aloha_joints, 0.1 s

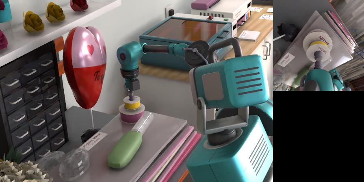R joints -35 140 34 46 -49 82 -157, 562 -375 181, -1 0 -100, -52 -86 0, 0. Torso joints 394. Camera -236 909 957, 46 -77 -44, -87 -49 -6
[-0.617, 2.441, 0.586, 0.807, -0.847, 1.424, -2.743, 0.00, 0.394]

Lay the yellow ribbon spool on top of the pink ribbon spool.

[-0.637, 2.445, 0.583, 0.797, -0.840, 1.403, -2.748, 0.00, 0.394]
